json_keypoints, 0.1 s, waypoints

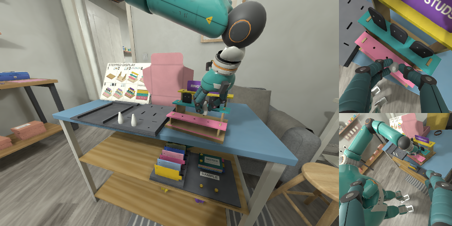R 382 -94 411, -8 83 -55, 88 -20 -44, 126, tips 0 -75 146, 12 74 147, -12 74 147. L 525 245 108, 29 37 -88, 78 -63 0, 12, tips 0 14 145, 12 -13 146, -12 -17 146. Base. Head 46 23. Camera 172 66 250, 64 66 -40, 72 -70 0
{"right": {"points": [391.9, -193.8, 476.6, 318.4, -79.0, 442.4, 446.5, -109.0, 378.8], "thumb": [0.0, -74.9, 145.6], "index": [11.5, 73.6, 146.7], "middle": [-11.5, 73.6, 146.7]}, "left": {"points": [490.0, 200.8, 213.8, 537.5, 234.6, 107.7, 512.6, 254.8, 107.8], "thumb": [0.0, 13.9, 145.1], "index": [11.5, -13.4, 145.8], "middle": [-11.5, -17.1, 146.5]}, "base": [0.0, 0.0, 0.000], "head": [0.800, 0.409]}

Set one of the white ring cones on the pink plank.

{"right": {"points": [390.9, -194.0, 477.2, 317.7, -79.1, 442.8, 445.8, -109.4, 379.4]}, "left": {"points": [501.2, 187.5, 212.0, 544.6, 224.1, 105.8, 528.5, 237.4, 105.8], "thumb": [0.0, -8.0, 134.1], "index": [11.5, 2.6, 138.9], "middle": [-11.5, 1.9, 138.5]}, "base": [-0.1, 0.0, 0.000]}
